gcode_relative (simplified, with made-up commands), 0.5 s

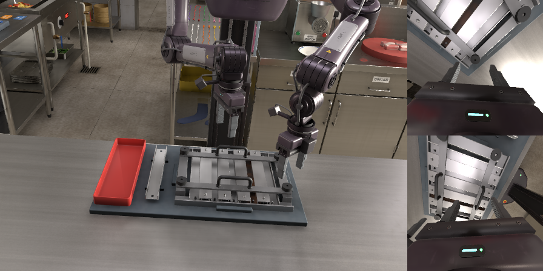R 451 -48 175, -1 1 -100, -92 -38 0, 74. L 576 133 125, 0 0 -100, -65 76 0, 70. Base. Camera 1433 -131 739, -85 2 -52, -2 100 7

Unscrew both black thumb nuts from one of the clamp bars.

T1 G91 G1 X89.1 Y-80.4 Z-41.6 A0.0 B-0.2 C-59.7 S44.4
T2 G91 G1 X0.4 Y-0.3 Z-31.0 A0.3 B-0.4 C-40.9 S44.1
